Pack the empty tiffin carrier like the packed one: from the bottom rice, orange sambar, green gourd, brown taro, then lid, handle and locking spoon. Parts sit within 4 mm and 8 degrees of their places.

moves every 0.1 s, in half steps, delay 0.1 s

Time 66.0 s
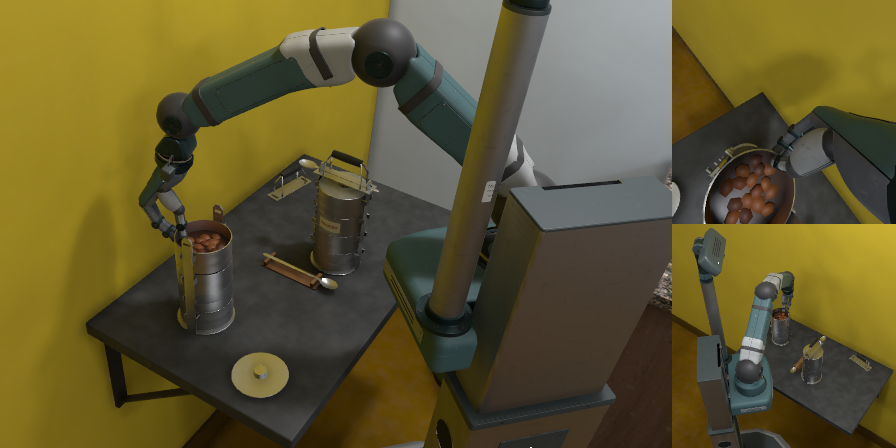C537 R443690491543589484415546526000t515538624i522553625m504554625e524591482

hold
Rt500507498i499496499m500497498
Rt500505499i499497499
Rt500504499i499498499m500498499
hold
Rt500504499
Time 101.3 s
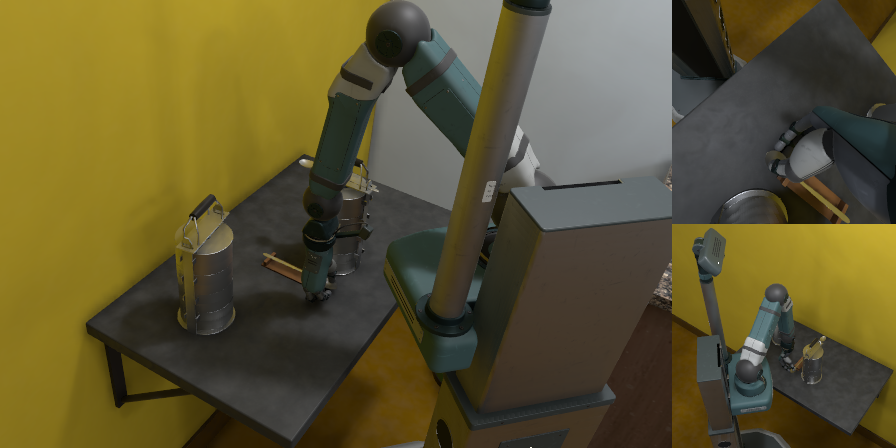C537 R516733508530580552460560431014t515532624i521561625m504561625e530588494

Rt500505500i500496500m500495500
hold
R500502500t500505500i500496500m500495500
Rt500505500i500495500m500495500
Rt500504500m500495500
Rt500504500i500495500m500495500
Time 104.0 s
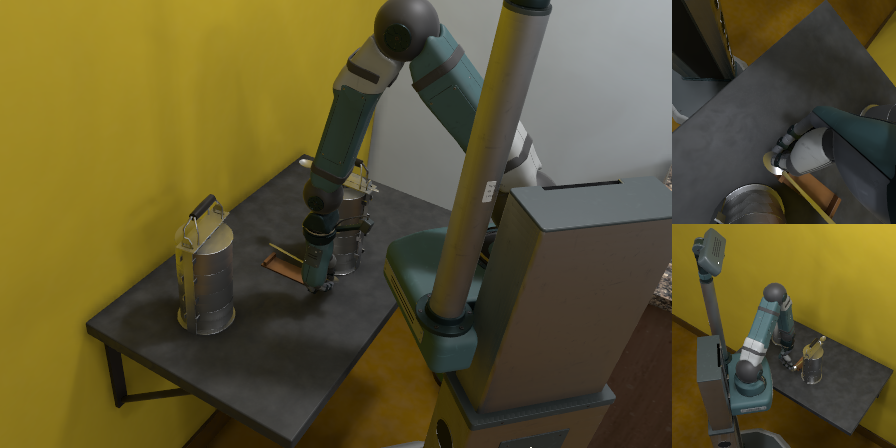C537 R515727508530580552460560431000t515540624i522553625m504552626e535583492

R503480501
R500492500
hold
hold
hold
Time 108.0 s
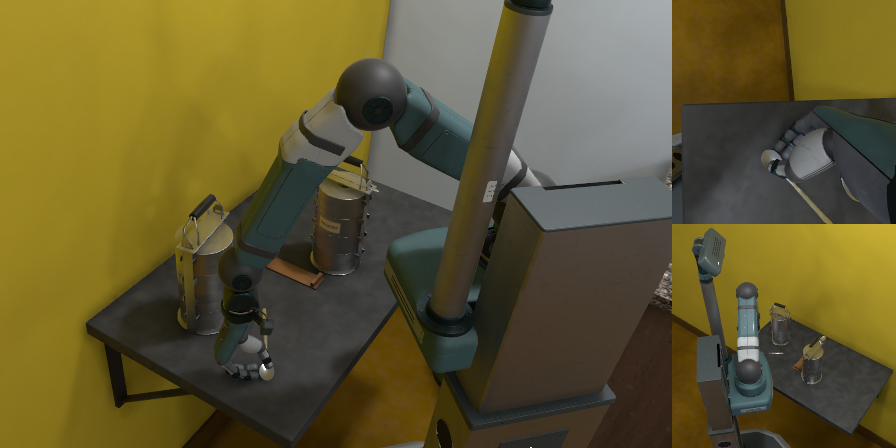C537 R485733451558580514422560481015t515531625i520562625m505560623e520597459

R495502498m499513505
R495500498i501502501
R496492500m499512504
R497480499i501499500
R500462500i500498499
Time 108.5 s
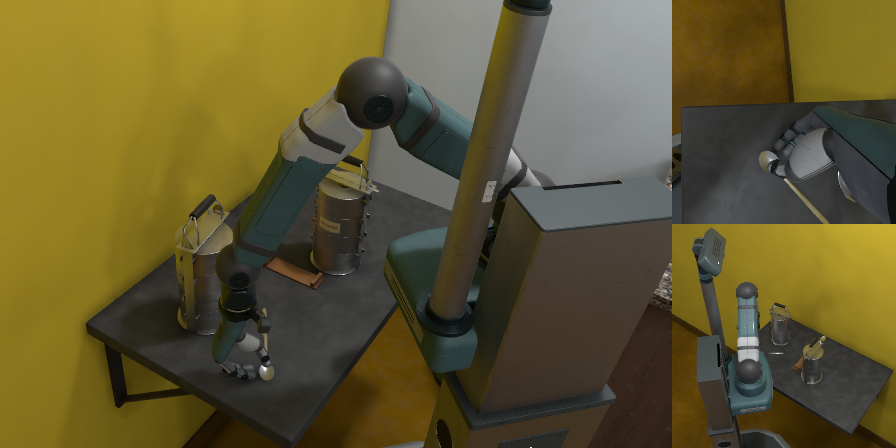C537 R484731450558580514422560481022t515531625i521564626m503571628e520596460

R504448500m500496499
R505444502m501491498
R505450502m501490497
R504470502
hold
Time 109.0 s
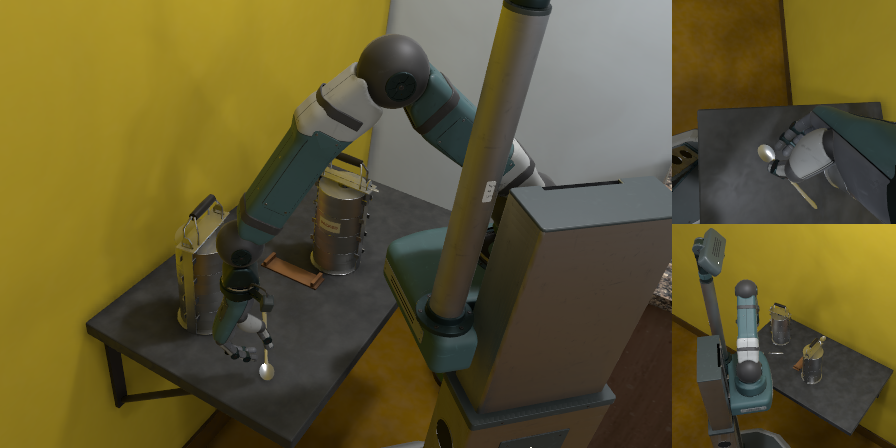C537 R485719451558580514422560481017t516531625i521562625m504563626e527588461

hold
hold
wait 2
Rt500496501i500506502m500496497
Rt499483502i498520503m501485485
Rt499468501i496533501m501480467
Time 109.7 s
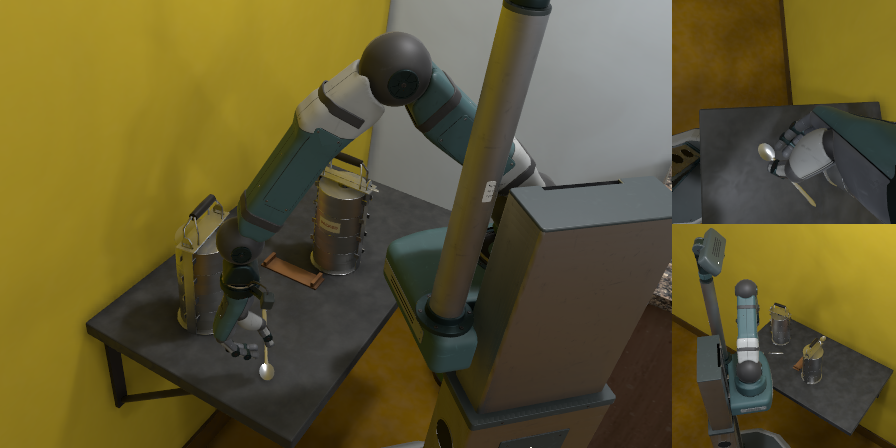C537 R485719451558580515422560481019t515529625i521566626m504560624e527588461

Rt500464498i495535497m501488459
Rt501472496i496525495m501496465
Rm501500483
Rt500493498m501499494
Rm500500497
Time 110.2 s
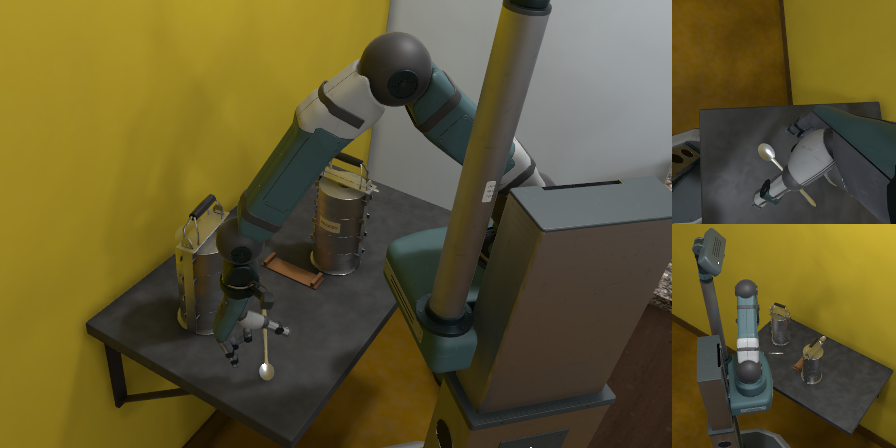C537 R485719451558580515422560481069t516490623i516603625m506543577e527588461

hold
Rt500506501i499496501
R500502504498504508500t500516501i499487501
R503508510496506518500t500516499
R505514518496508530500t500513495i500492499
R508520523494510538500t500511488i500493490
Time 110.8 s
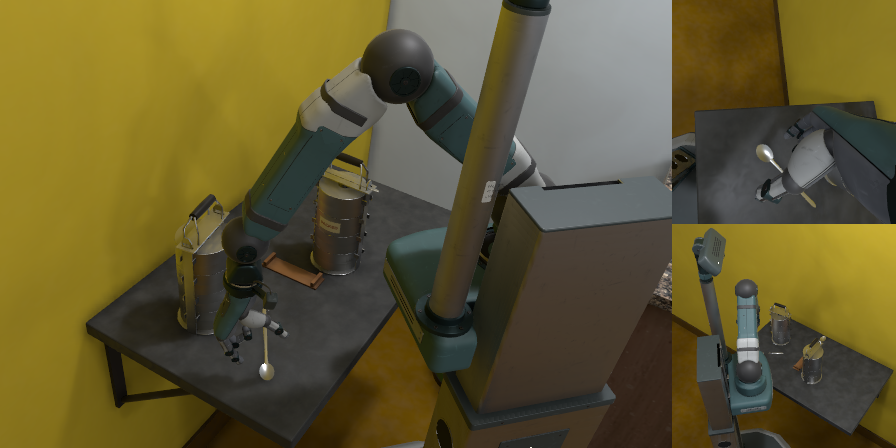C537 R485720452552585512417553482049t515503624i515590626m506544574e529586462

R509524527492512546500t501511484i501490484
R511528531492514551500t501510487i501490483
R511524528492514551500t501512493i501491490
R509522525492512543500t500510497i501490496
R506516519495508532500t501512499i501490499
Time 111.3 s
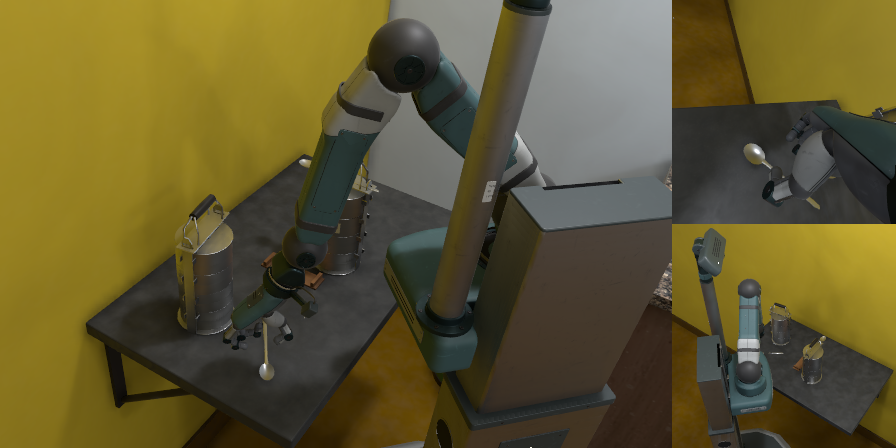C537 R486727458514599502401514491025t517520607i516576608m506544574e528586466

R503512514497506523500i501488500
R502506508498502513500i501495500
Ri501495500
Rt499497500i500498499
R498500501500500500500t500500498i501492497m500500498
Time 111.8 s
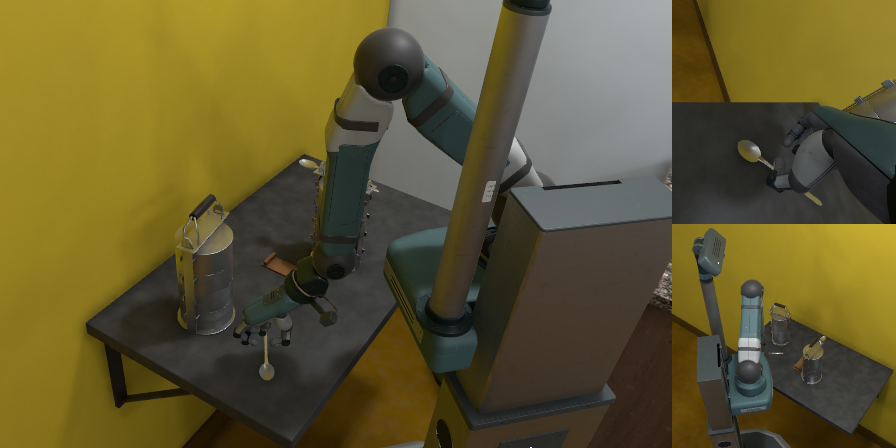C537 R486729461500600500400500494009t517530606i518564608m506544574e525589467

Rt500501500i500498500m500500501
R500500500t501502499i501497499m500500501
Rt501510497i501492497m500500498
Rt500501501i499502501m500500501
Ri499503502m500500501
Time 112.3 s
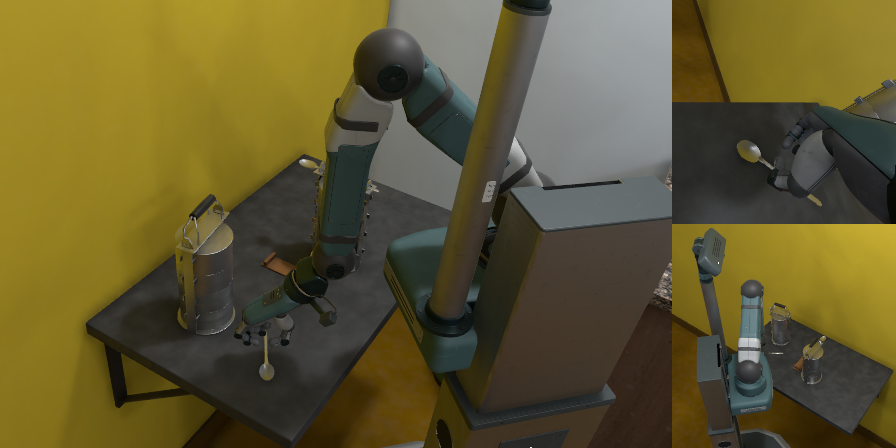C537 R486729461500600500400500494001t518534604i519557605m506543573e525589467

R504514500m500500502
R508528498
R506536499i500501500
R503536498
R502532499
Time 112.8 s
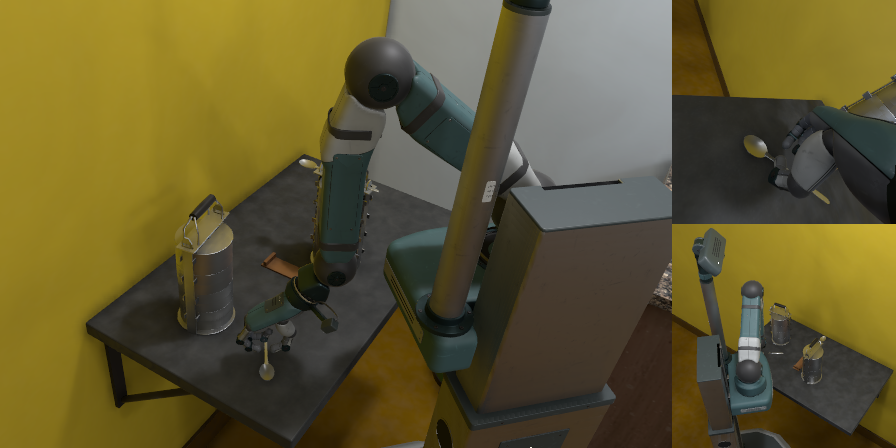C537 R487735460500600500400500494006t517532607i518562608m506543574e520595466

R502524499
R500514500
hold
hold
hold
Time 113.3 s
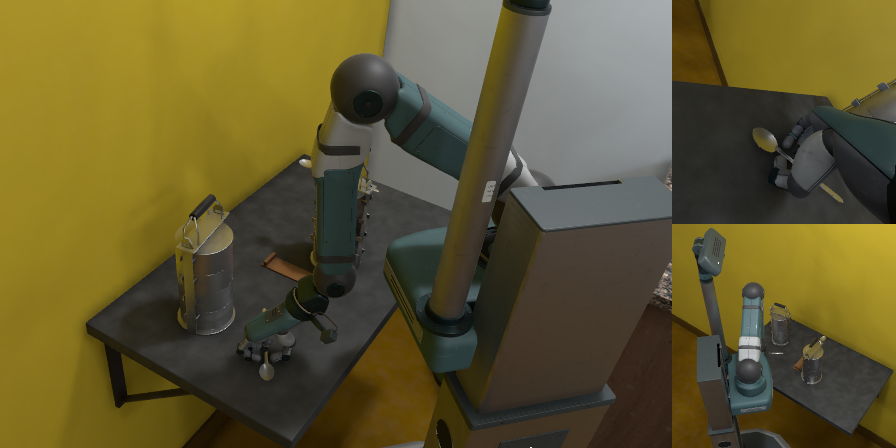C537 R487739460500600500400500494006t517532607i518562608m506543574e518598466

Rt500505500i500495500
hold
hold
Ri500495500
Ri500495500
Rt500499500i500495500
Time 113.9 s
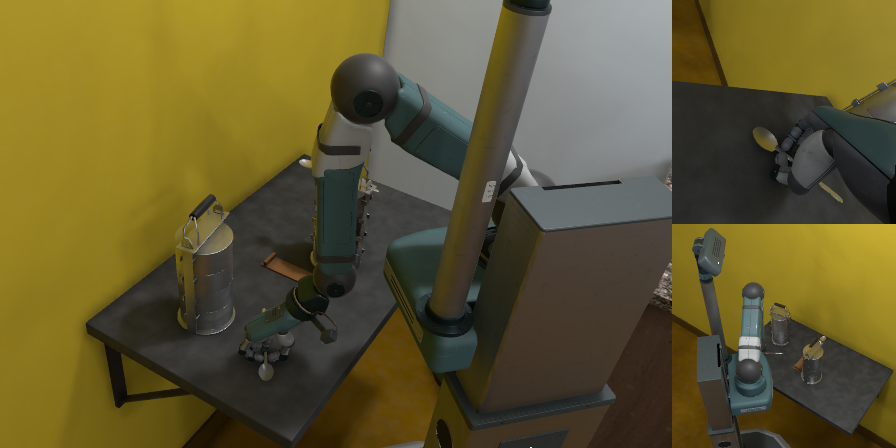C537 R487739460500600500400500494000t517536607i519555608m506543574e518598466

Rt500498499i500499499
Rt501501498i501498498m500500498
Rt501503498m500500497
Ri501497498m500500497
Ri500497499m500500497
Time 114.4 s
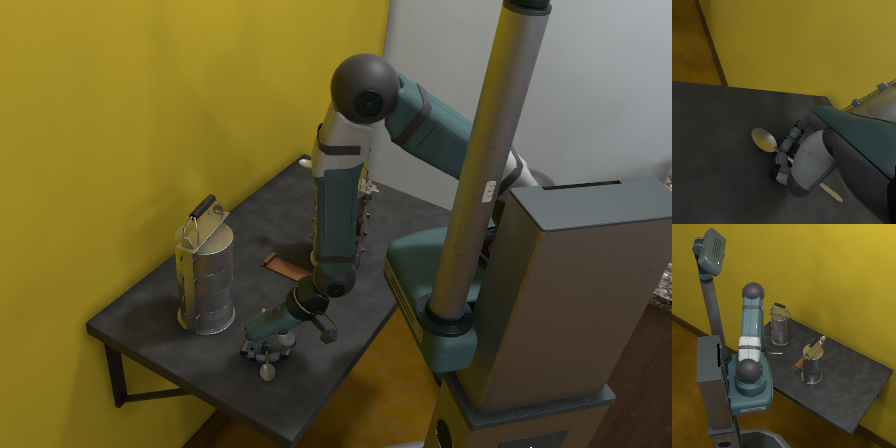C537 R487739460500600500400500494000t518536605i519554607m506543572e518598466

Rm500500497
Rm500500497
Rm500500497
Rm500500497
Rt500502499m500500497
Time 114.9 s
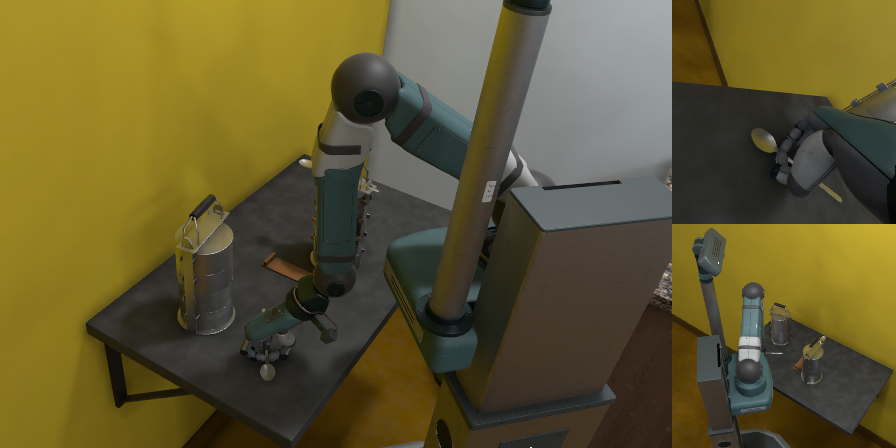C537 R487739460500600500400500494000t518537605i519553607m506543567e518598466

hold
hold
Ri500497499m500501499
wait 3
R501498502
R501492502
R500484500
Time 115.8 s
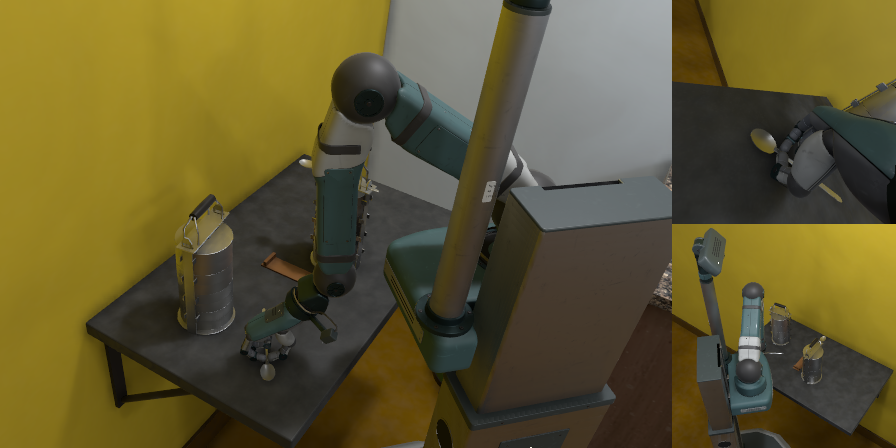C537 R487739460500600500400500494000t518537605i519553607m506544565e519598466

R500478500
R500470500
R500456504
R501440513502502499500
R500420525502506499500
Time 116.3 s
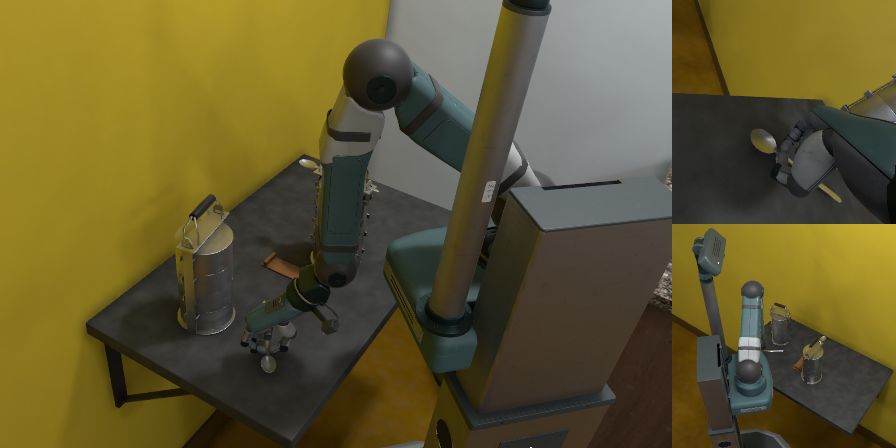C537 R487731461500600500400500494000t518537605i519553607m506544565e526588467

R501406534502508499500
R499400539502508499500
R499398542503508498500
R500398544503508498500
R500396544502510499500
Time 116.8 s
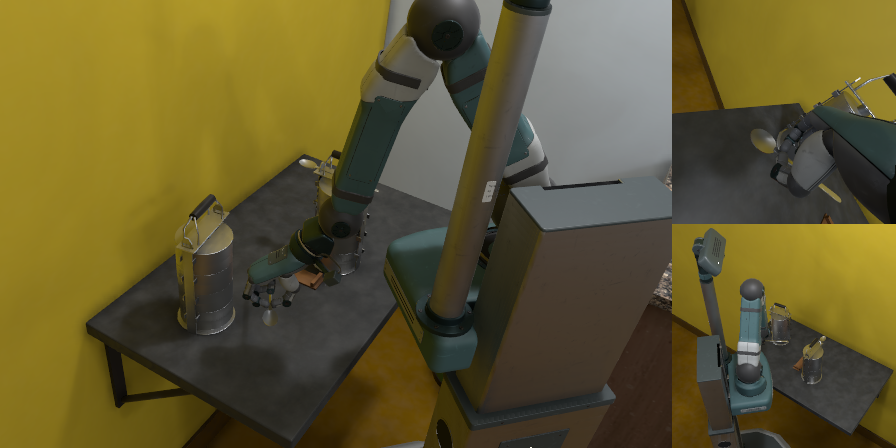C537 R487706470501600502400501501000t518537605i519553607m506544565e550569472

R499398547501510497500
R495398549502510496500
R490400552502510496500
R483404556501512497500
R475412562500514496500
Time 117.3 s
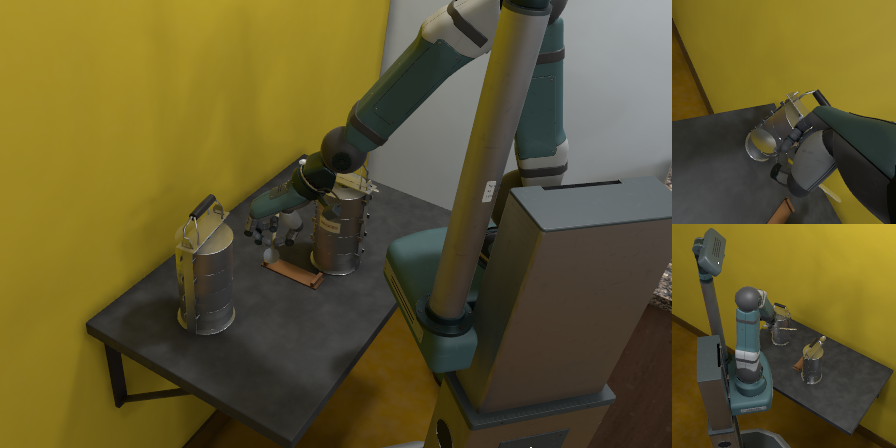C537 R486679482503600503401503510000t518537605i519553607m506544565e575561473

R463422569499516494500
R447440576498518492500
R433456581497518490500
R427470583497518490500
R425478582495516491500
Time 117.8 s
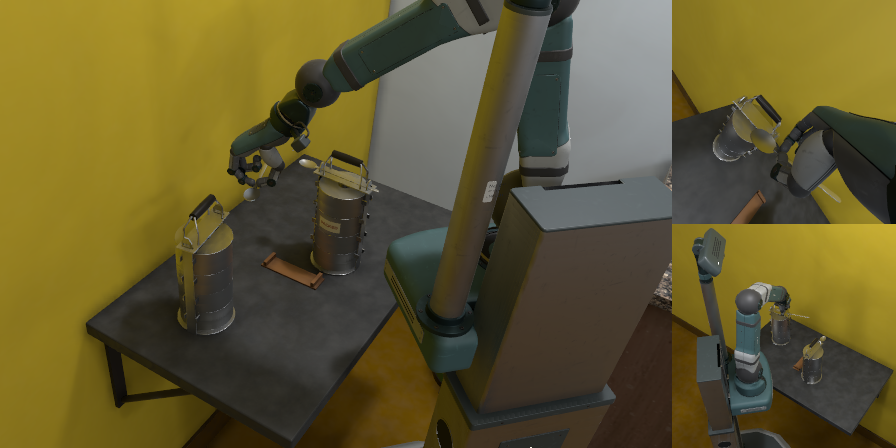C537 R472662502511599499404511526000t518537605i519553607m506544565e568563477

R427488574495514491500
R434494563495512491500
R446498547496508493500
R465498531498504497500
R486498515
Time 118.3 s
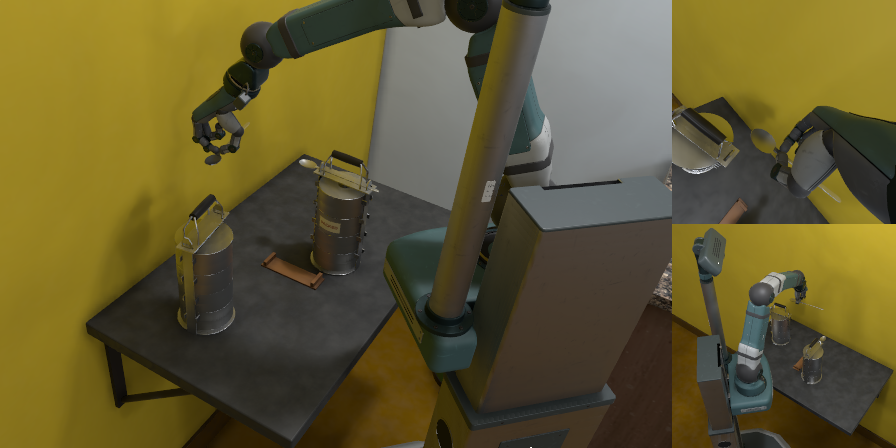C537 R457660515518598493408519534000t518537605i519553607m506544565e552570484

hold
hold
R500500500
hold
hold
hold
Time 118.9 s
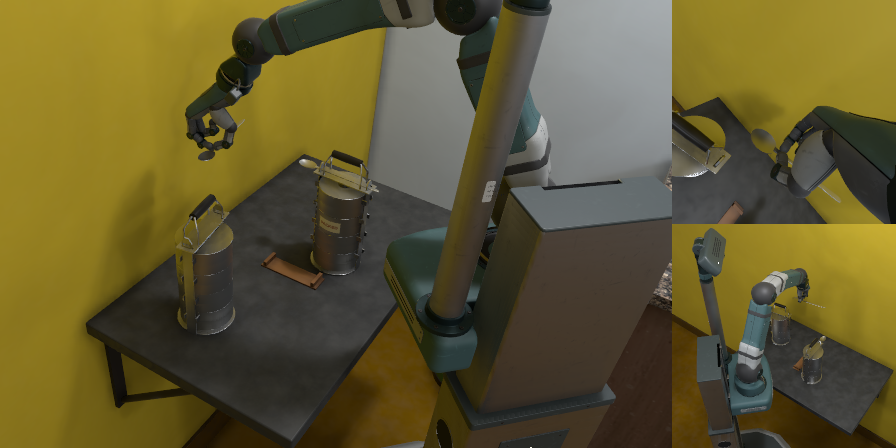C537 R456660516518598494408519534000t518537605i519553607m506544565e552570485

B498500500
B492500500
B481500501
B468500506
B457499512
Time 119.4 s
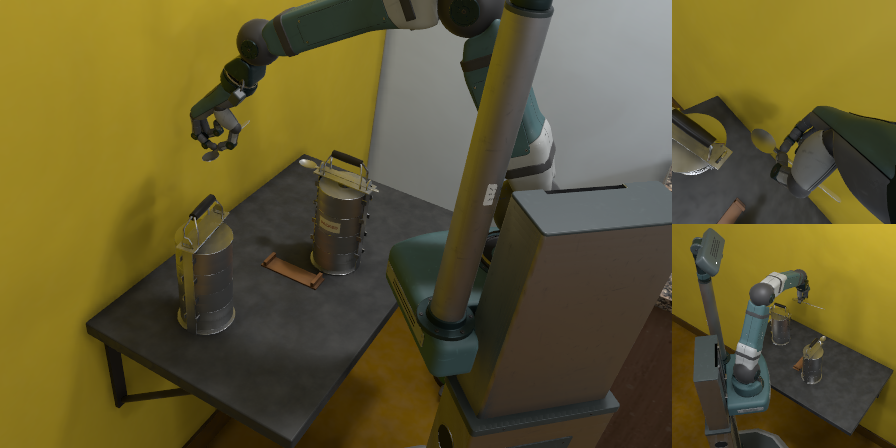C537 R460660511518598493409519536000t518537605i519553607m506544565e554570479

B448498514
B441498513
B435498510
B432497508
B431497508
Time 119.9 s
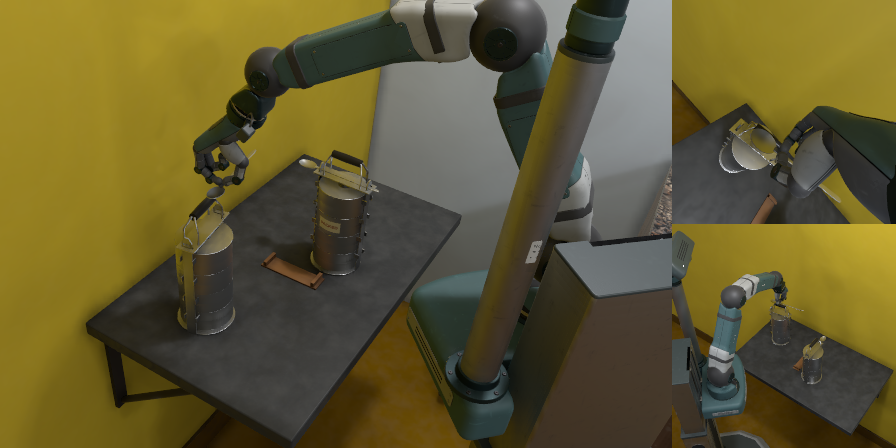C537 R466660480518598493408519535000t518537605i519553607m506544565e561570448

B432497505
B435497502
B440497500
Rt500503500i501497498 B448498498
B456498497
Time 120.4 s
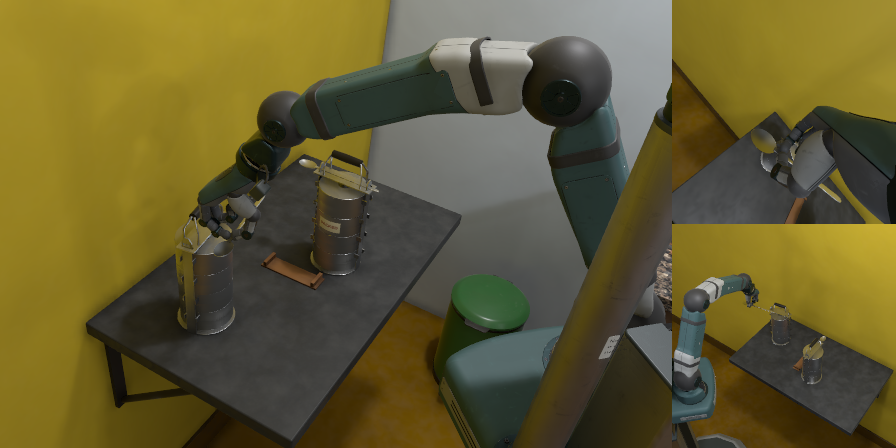C537 R474660447518598494408519533000t518537606i519553607m506544565e570570416

B466498497
B477498497
hold
hold
hold
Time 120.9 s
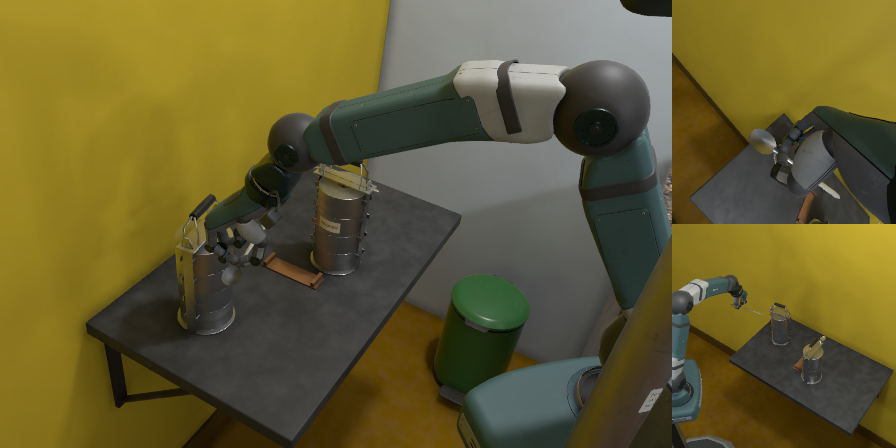C537 R478660439518598494408519534000t518537607i520552607m506544565e573570407

hold
hold
hold
hold
hold
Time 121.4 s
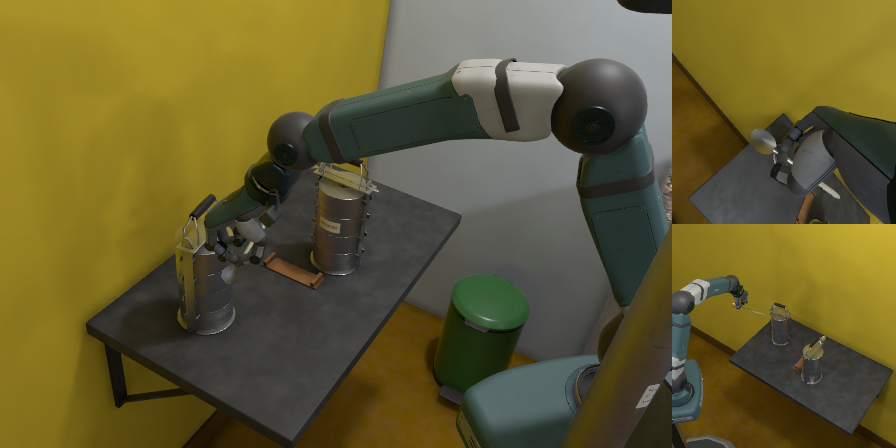C537 R477660438518598494408519534000t518537607i520552607m506544565e573570407

hold
R483512494500498500500 B500500500
R463526487501494502500
R440542479501490502500
R425550473501488502500
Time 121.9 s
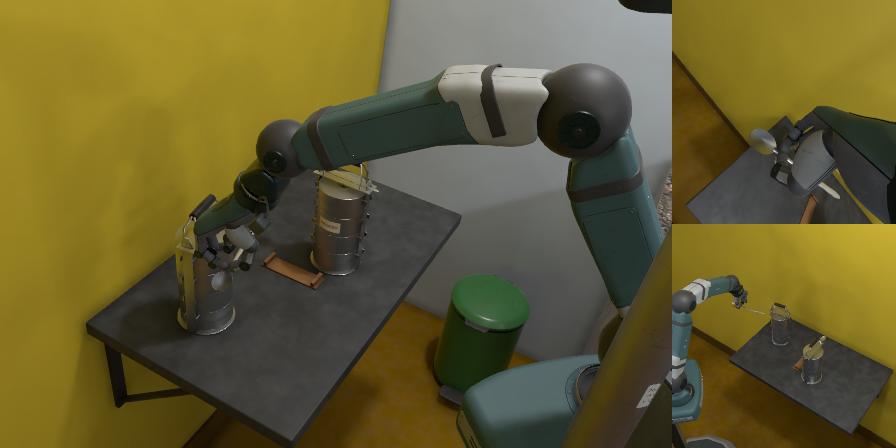C537 R470665436517598495406518530000t518537607i520552607m506544565e567574408

R418556473501488502500
R416558474504486502500
R415558477505486504500
R420554481504488507500
R436544497
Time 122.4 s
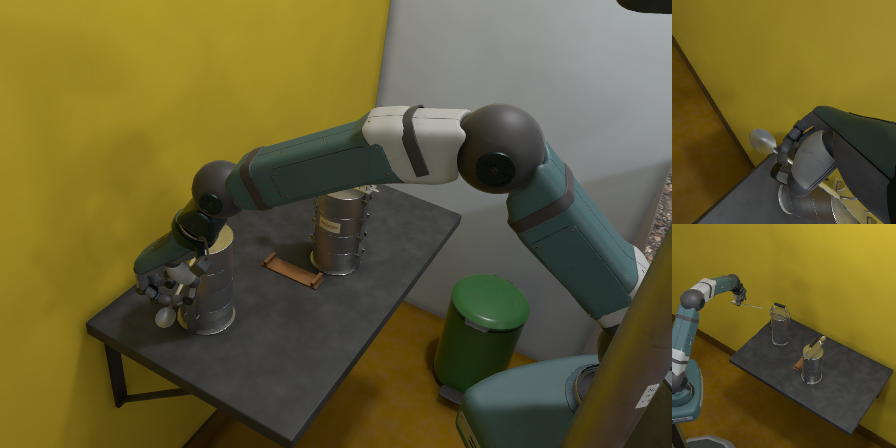C537 R449680430516599499403516520000t518537607i520552607m506544565e548589409

R458532515502498503500
R481516527502502503500t500504498i500497499
R497506527
R503500517501502502500
hold
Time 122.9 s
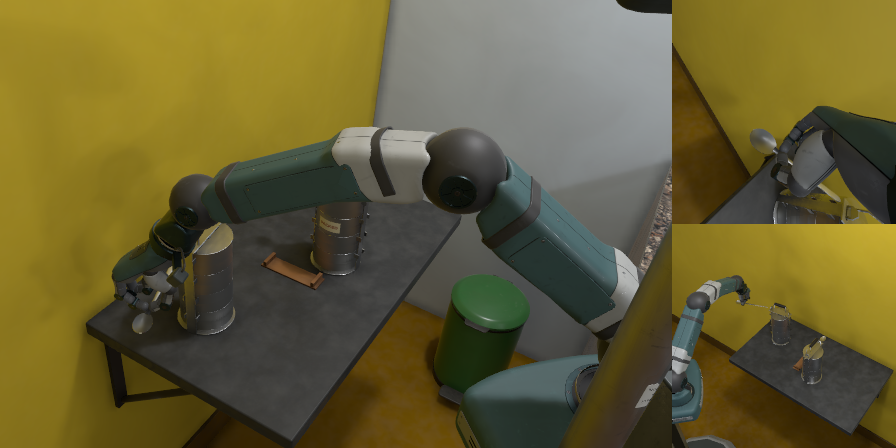C537 R443684435514599501403514520000t518537607i519552607m506544565e544595411

hold
R501498502
hold
hold
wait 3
R501500502
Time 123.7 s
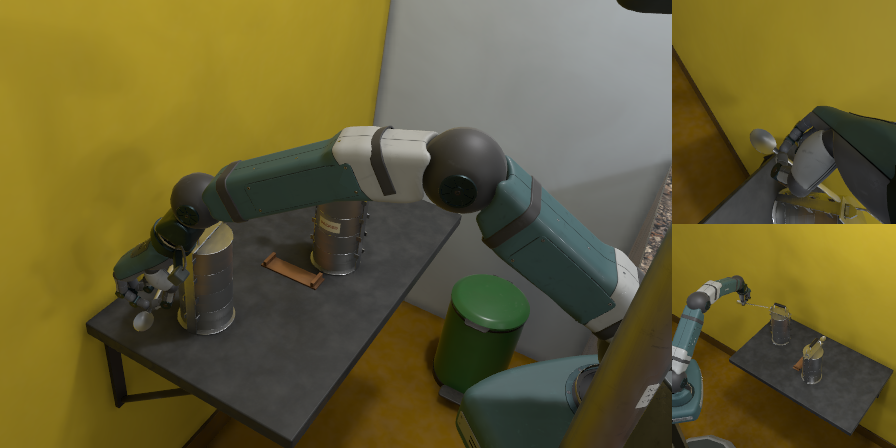C537 R443684435514599501403514520000t518537607i519552607m506544565e544595411

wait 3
R503500501499500498500
R504500502500500496500
R505500504499498494500
R503500505501498493500
R503500505502498495500
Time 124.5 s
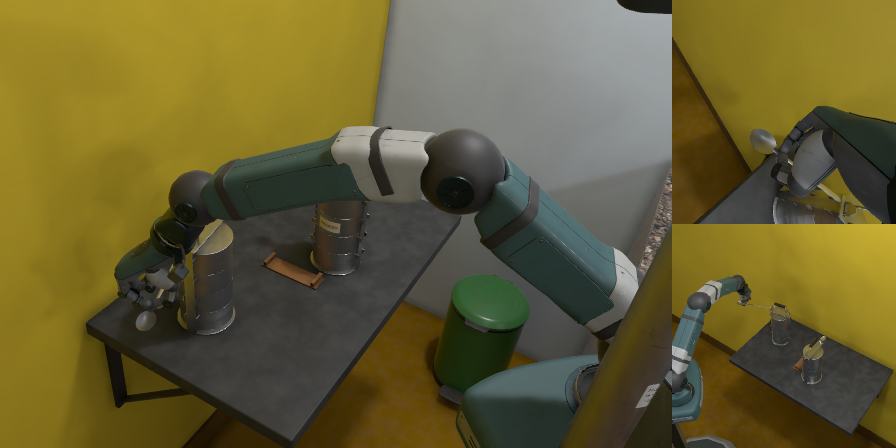C537 R444684436518598501403518519000t518537607i519552607m506544565e543596412

R505500504500498496500
R505498504499498494500
R505500504499498494500
R503500510500498496500
R503500514501500497500
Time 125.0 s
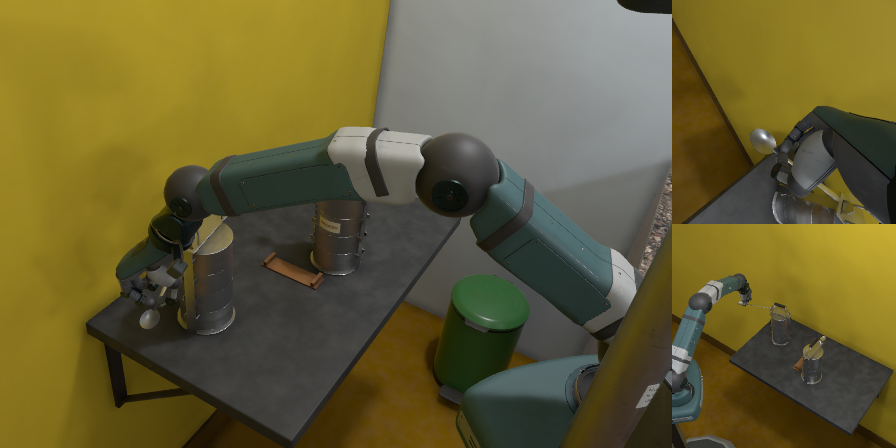C537 R445684438523597501404523518000t518537607i519552608m506544565e542598413

R503500517499502498500
R503500517
R502498520500502500500
R500498521500504500500
R502500515
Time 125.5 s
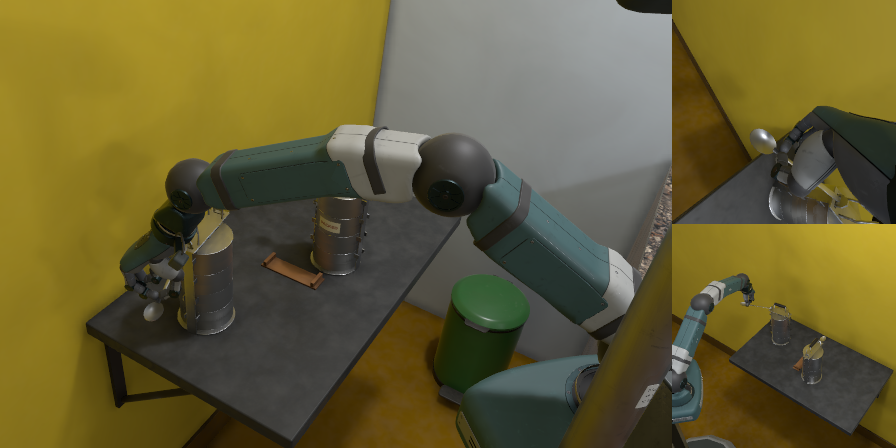C537 R446684442524597500405523520000t518537607i519552608m506544565e542599415

hold
hold
hold
hold
R499498510500502504500
R498498522502506508500
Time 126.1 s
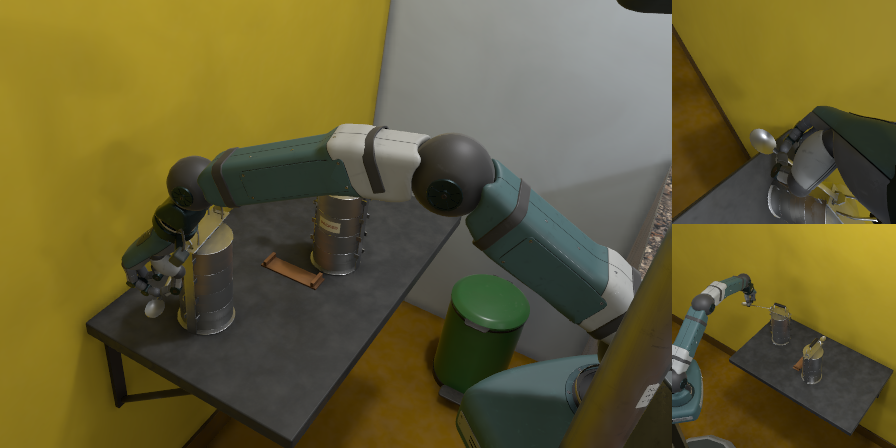C537 R446684444523597500405522521000t518537607i519552608m506544565e542599415

R500498528500508509500
R498498529501508511500
R498498529501508511500
R502498529501508511500
R502498529501506511500
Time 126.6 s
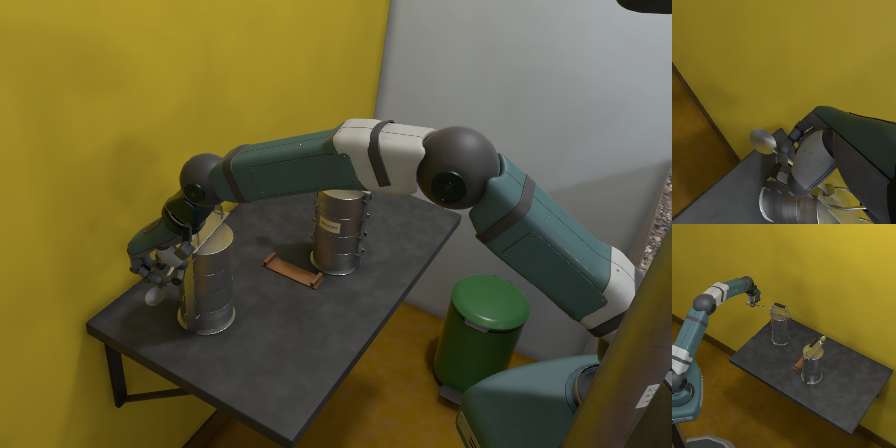C537 R445684451514599500405514528000t518537607i519552608m506544565e544597418

R502498529503506510500
R502498529501508511500
R504498528501508511500
R504498528502508512500
R504498528501506511500
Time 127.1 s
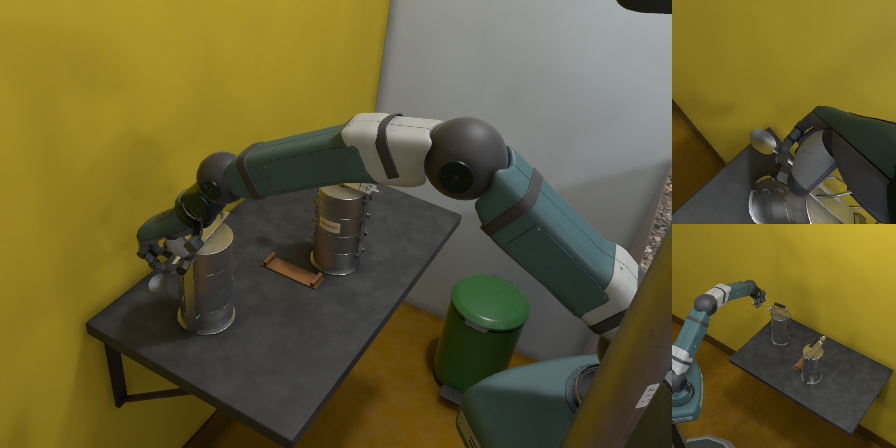C537 R445684458505600501406504535000t518537607i519552608m506544565e547595420

R506498527502506508500
R505500525500506504500
R506500522501504502500
R505500520
R505500518500502500500
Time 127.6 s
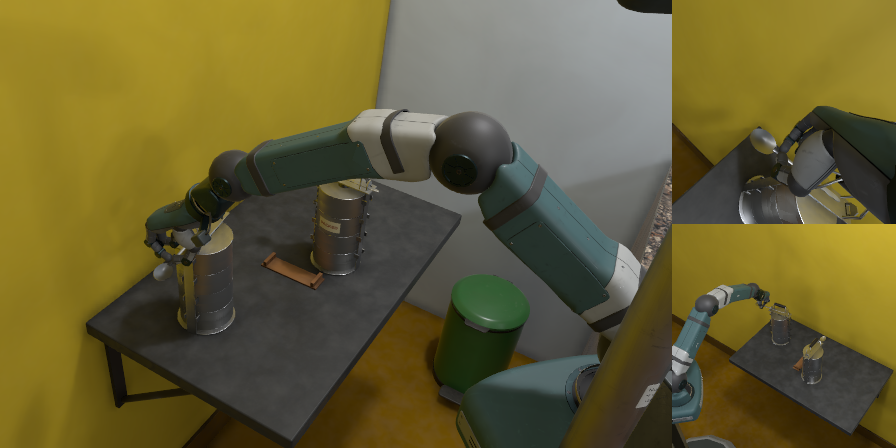C537 R446684464501600502408500538000t518537607i519552608m506544565e548595422

R505500518500504500500
R506500519500504500500t501505497i501497499
R506500519
R505498518500502500500
R506498515500502500500
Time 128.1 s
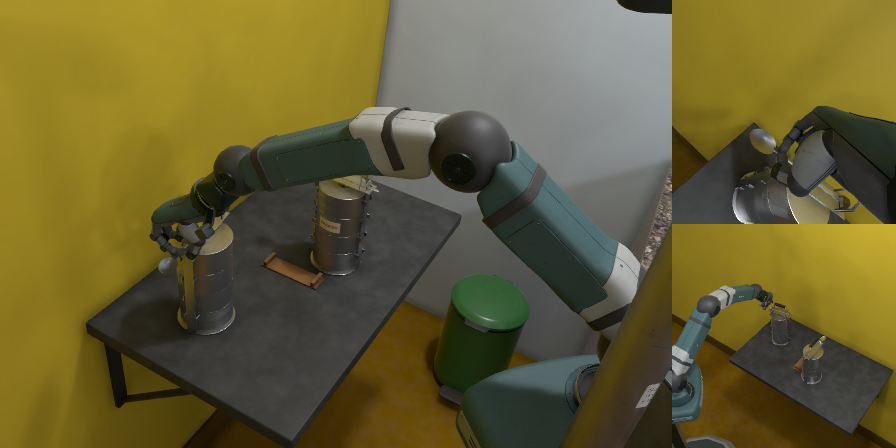C537 R448684468501600502409500541000t518537606i520552608m506544565e548596423

R503500510500502500500
hold
hold
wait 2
Rt500502499i500499500
Rt501500500i500499500
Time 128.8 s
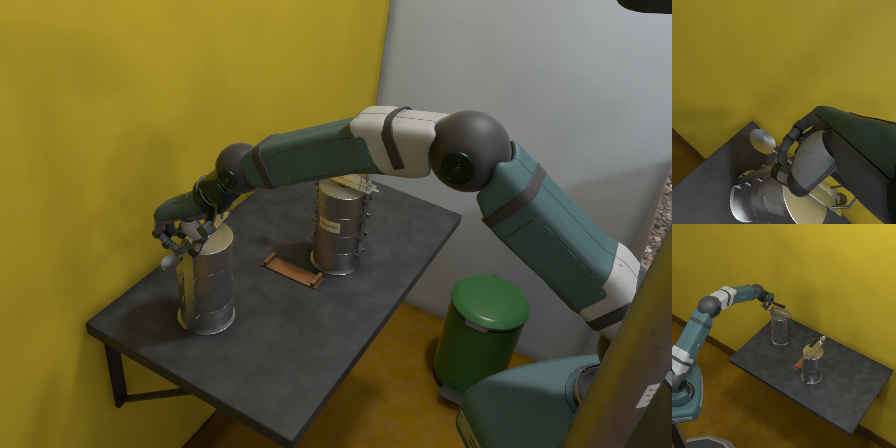C537 R448684470501600502409500542000t518537606i520552608m506544565e548596424

Rt500498500i500502500
Rt500495501i500505500
Rt500492501i499510500m500500502
Rt500492501m500499505
Rt500499499m500500506
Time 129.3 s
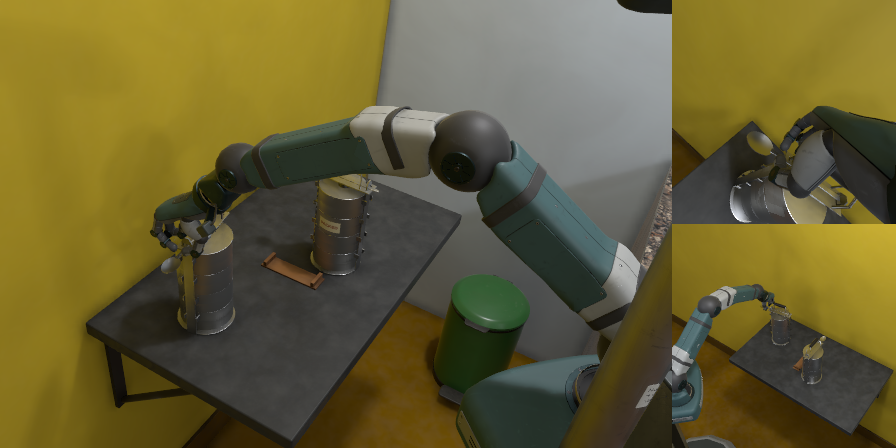C537 R448684470501600502409500542007t518530608i519561608m506544567e548596424

Ri499501500m500500506
Rm500500505
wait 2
Rm500500501
R502498499
R504494500
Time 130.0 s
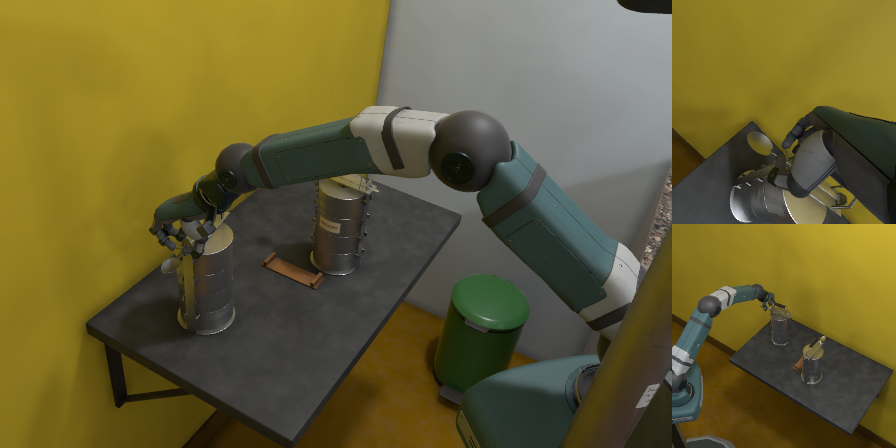C537 R448684469501600502409500542006t518532606i518562608m506544574e548596424

R505488497
R502482496
R499480489500498500500
R493480479500496500500
R490482471500496500500
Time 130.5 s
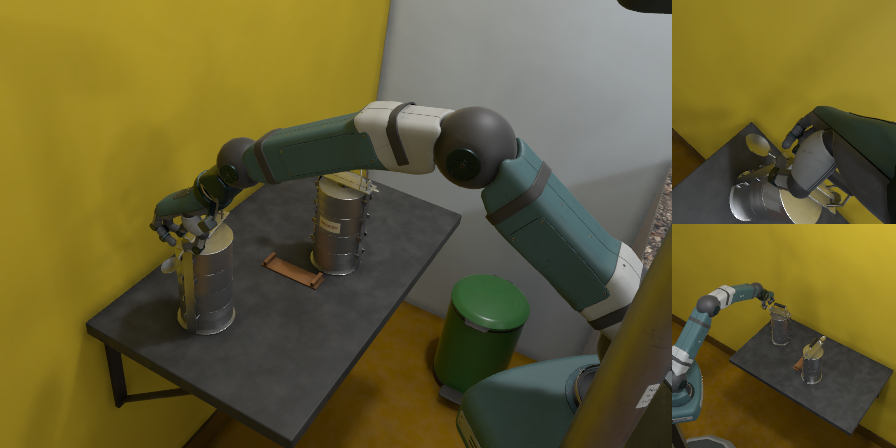C537 R448680468501600502409500541006t518532606i518562608m506544574e549593422

R489486469500496500500
R492492477500496500500
hold
hold
hold
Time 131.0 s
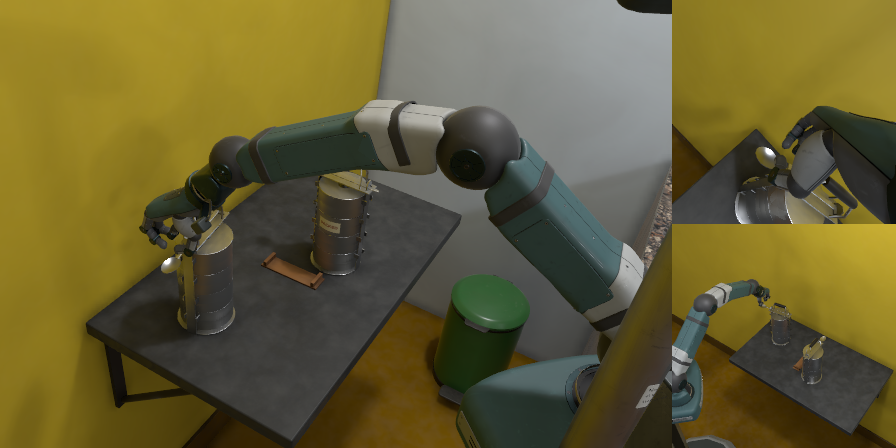C537 R446678463501600502408500538006t518532606i518562608m506544574e549593421

hold
hold
R496504484497498495500t500505500i501495500
R488510467494498490500
R483514457492498486500i500495500
R484516459491498484500i500495500
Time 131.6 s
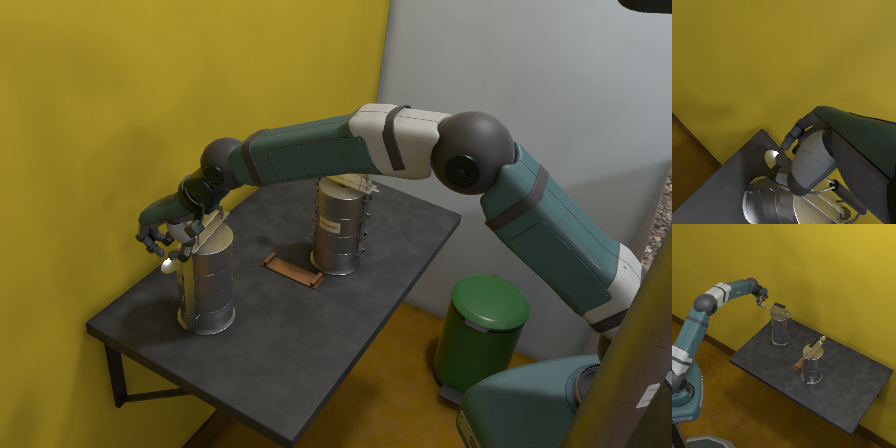C537 R444680456508600498407509536000t518536606i519557608m506544574e546595419

R489524469493498488500i500495500
R493532483496498493500t500496500i501495499
R500530500498500497500t500499499i500498498
R506522510499502498500t500503500i500498500
R507508517500504500500t500504500
